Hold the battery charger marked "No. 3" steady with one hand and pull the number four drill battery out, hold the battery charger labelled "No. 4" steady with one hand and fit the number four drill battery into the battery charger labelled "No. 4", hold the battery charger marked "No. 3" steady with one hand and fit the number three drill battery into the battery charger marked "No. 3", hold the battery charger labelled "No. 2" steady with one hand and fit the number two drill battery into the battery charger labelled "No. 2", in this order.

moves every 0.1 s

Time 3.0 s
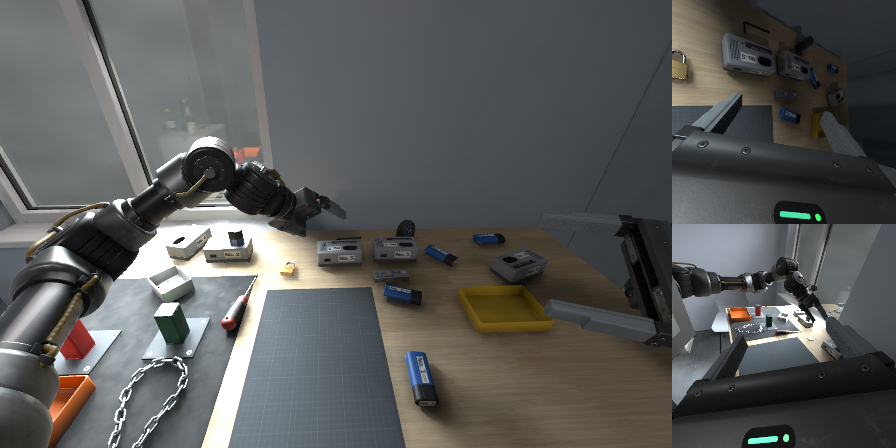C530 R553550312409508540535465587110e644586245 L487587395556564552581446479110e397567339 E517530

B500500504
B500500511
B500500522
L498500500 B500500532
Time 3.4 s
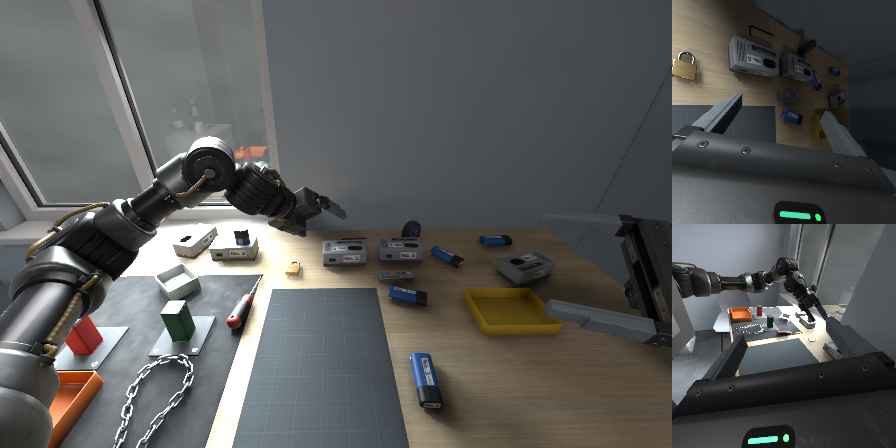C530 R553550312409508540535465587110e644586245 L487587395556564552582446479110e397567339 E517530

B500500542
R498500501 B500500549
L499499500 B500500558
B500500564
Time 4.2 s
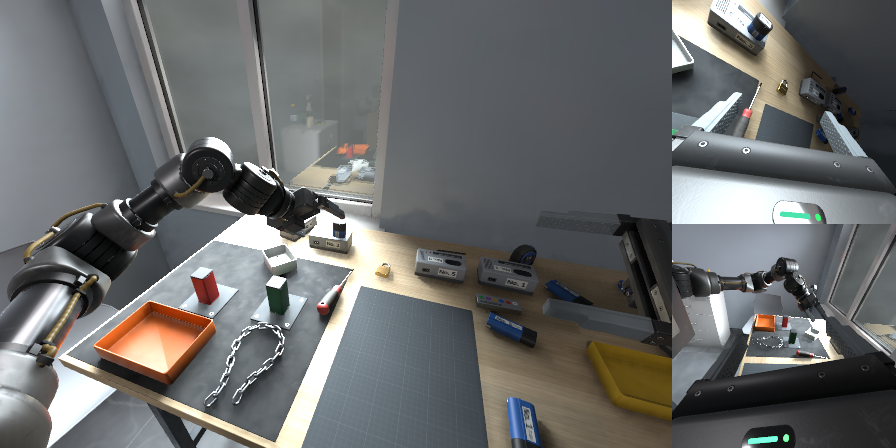C530 R552550313409508540535465587110e644586246 L487587395556564552581446479110e397567338 E517530

B500500583
B500500583
R499500499 B501500583
B501500581
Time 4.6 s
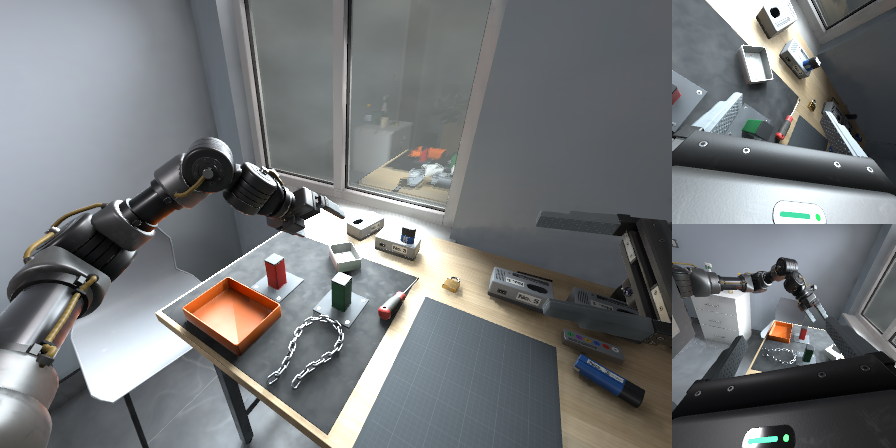C530 R552550313409508540535465587110e644586246 L487587395556564552581446479110e397567338 E517530

B500500577
B500500572
B500500565
B500500559
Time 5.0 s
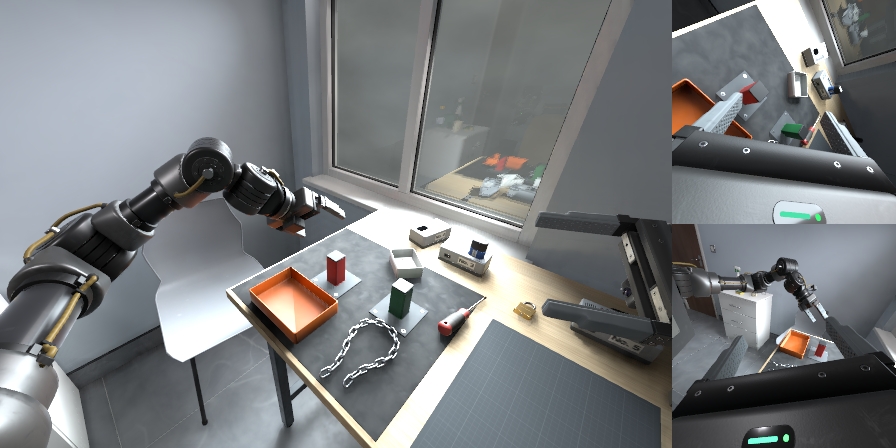C530 R552550313409508540535465587110e644586246 L487587395556564552581446479110e397567338 E517530

R502500500 B500500552
L501499500 B500500543
B500500534
R501500499 B500500524
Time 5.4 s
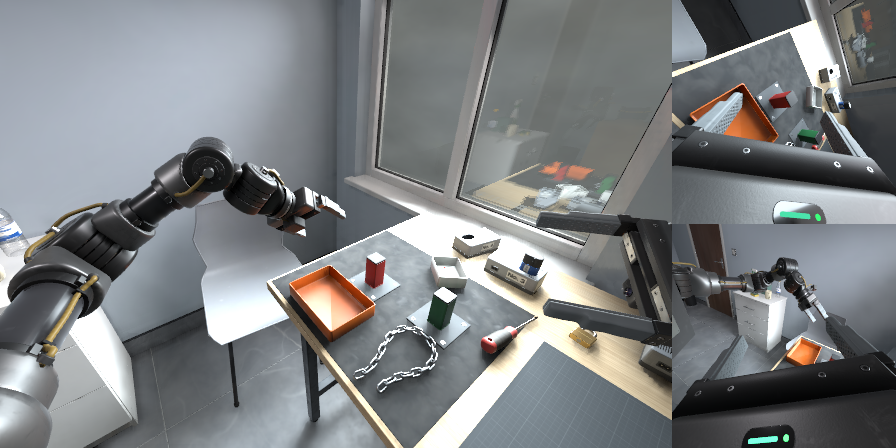C530 R553550313409508540535465587110e644586246 L487587395556564552581446479110e397567338 E517530

B500500514
R502500499 L502500500 B501500507
B509500511
B521500524
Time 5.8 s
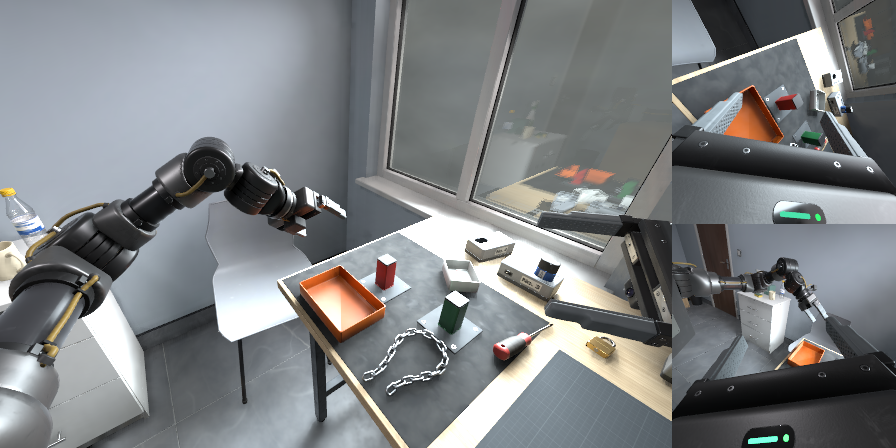C530 R553549313409508540535464586110e644586246 L487586396556564552581446479110e398567340 E517530

R499501504 L499502503 B533501540
B544502554
L497503503 B552503564
B558504569
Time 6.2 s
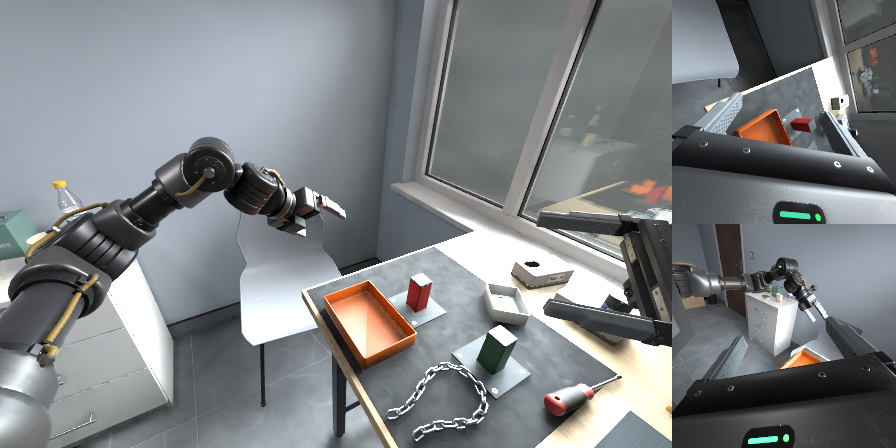C530 R553550313409508540535465587110e644586245 L487587395556564552582446479110e397567338 E517530

R499500500 B561504573
B561504573
B557504569
B550503560
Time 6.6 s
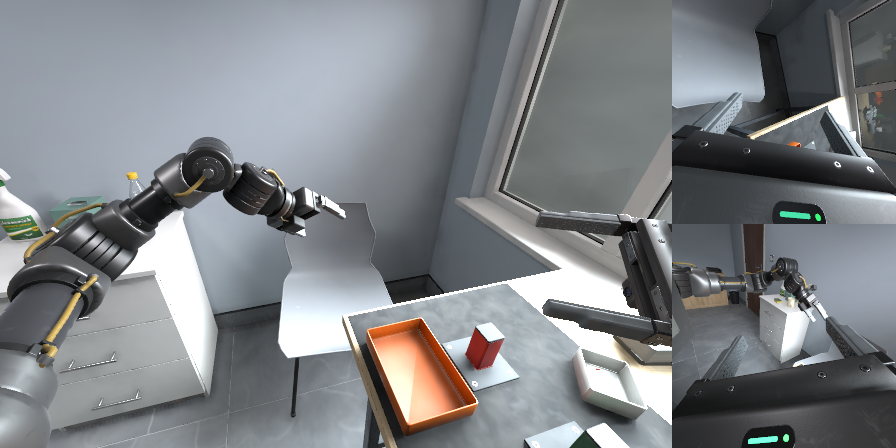C530 R552550313409508540535465587110e643586245 L487587395556565552582446479110e397567337 E517530

B542502549
B530501535
R501499496 B517501521
L502497497 B507500506
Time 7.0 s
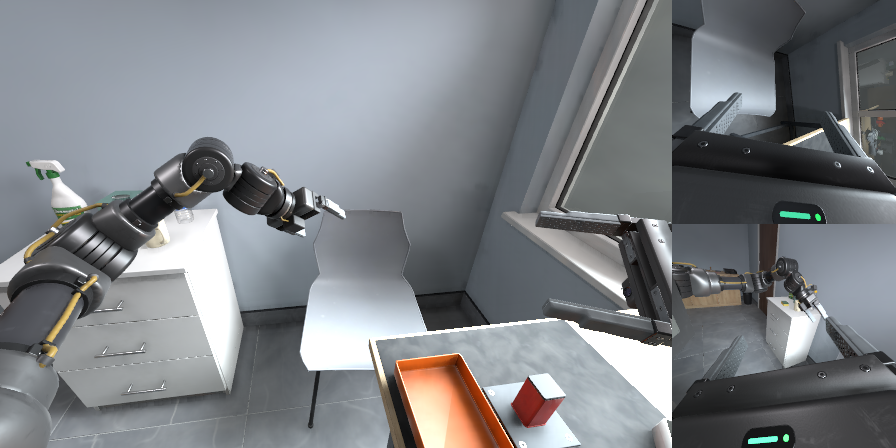C530 R552550312409508540535465587110e644586245 L487587395556565552581446479110e397567337 E517530

R501498495 L502497497 B503500492
B506500481
B510500472
B513500462
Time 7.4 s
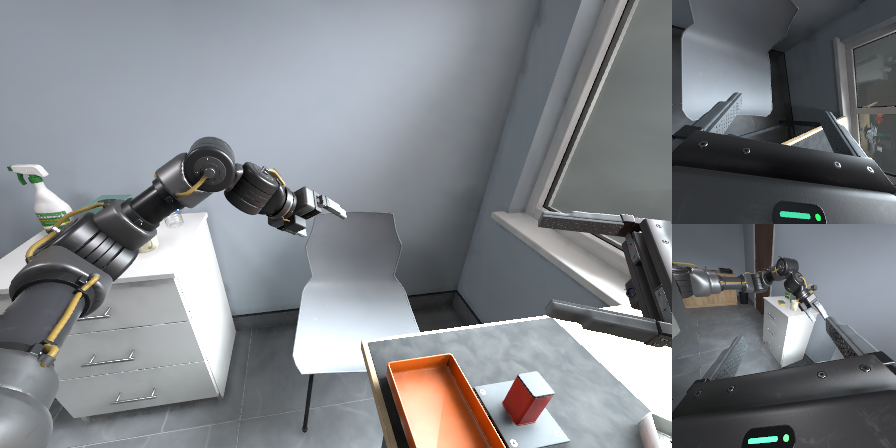C530 R553549312409508540535465587110e644586246 L487587395556564552581446479110e398567339 E517530

L502501501 B517500452
R501500499 B520499444
L502499499 B523499435
R503501500 B524499430
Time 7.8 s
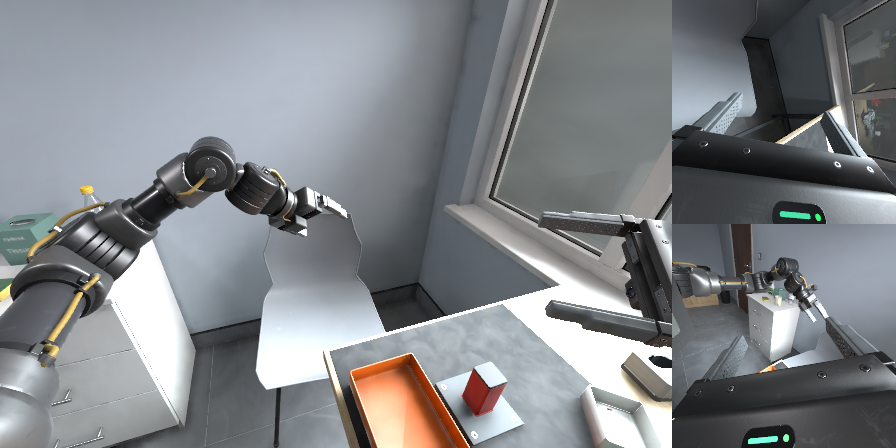C530 R553550312409508540535465587110e644586245 L488587395556564552581446479110e398567339 E517530

L501501501500501500500 B526498425
L501500500 B528498420
B530498417
B530498416
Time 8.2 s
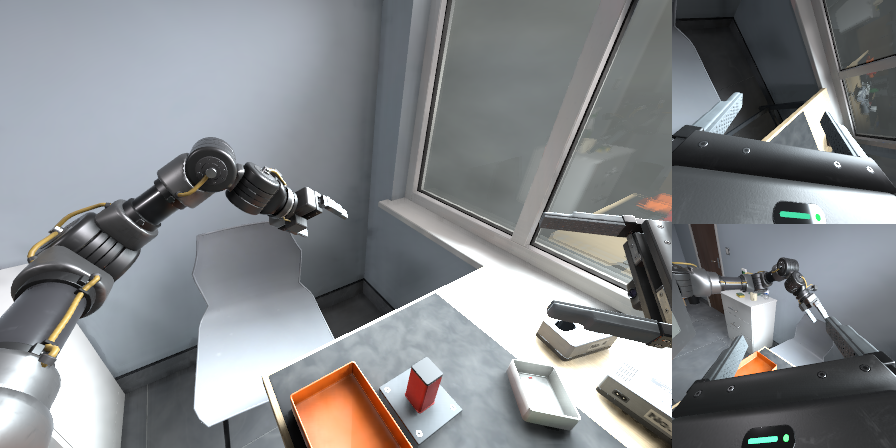C530 R553550312409508540535465587110e644586245 L488587395557564551581446478110e398567339 E517530

B530498414
B530498415
B528498419
B527498423
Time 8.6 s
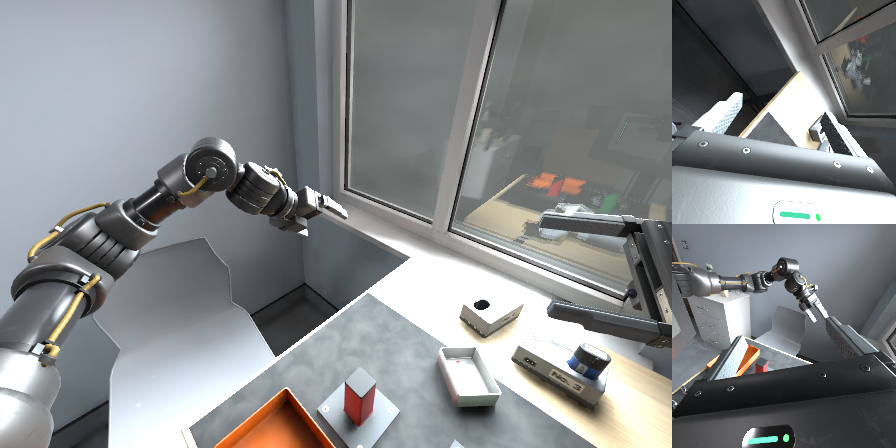C530 R553550312409508540535465587110e644586244 L488587395557564551581446478110e398567338 E517530

B526498428
B524498434
B520498442
L499499499 B517499452
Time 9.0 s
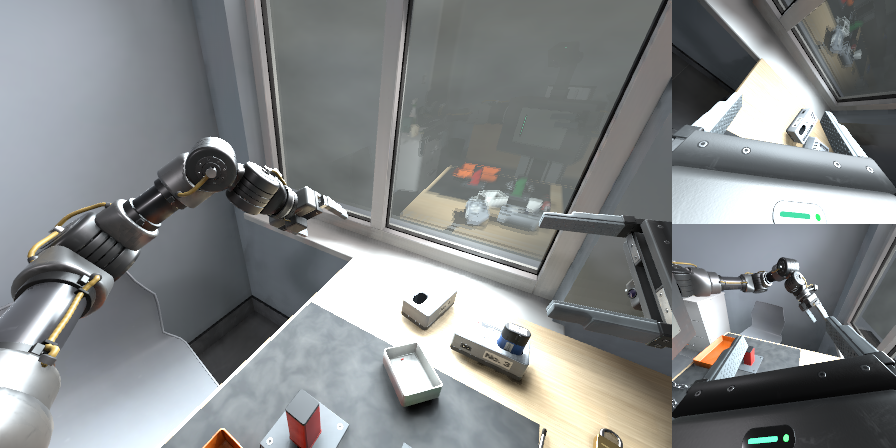C530 R553550312409508540535465587110e644586244 L488587395557564551581446478110e398567338 E517530

B514499461
R497499500 L497499499 B512499469
B508499480
L498500500500499500500 B504499491
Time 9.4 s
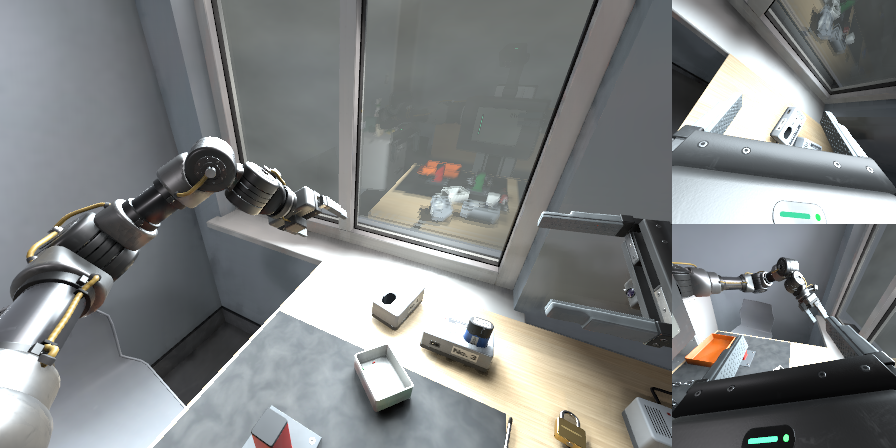C530 R553550312409508540535465587110e644586245 L488587395557564551581446478110e397567338 E517530

L497499499
hold
hold
hold
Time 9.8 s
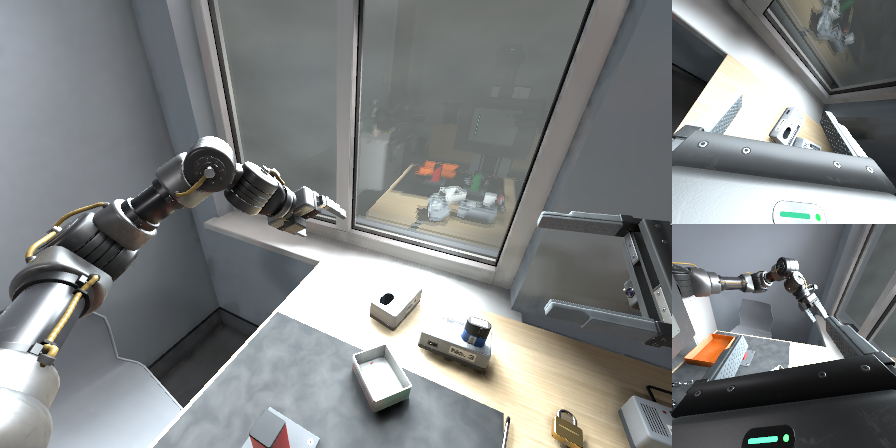C530 R553550312409508540535465587110e644586245 L487587395556564552581446479110e398567339 E517530

B500500500
E488511
E463534
E437559
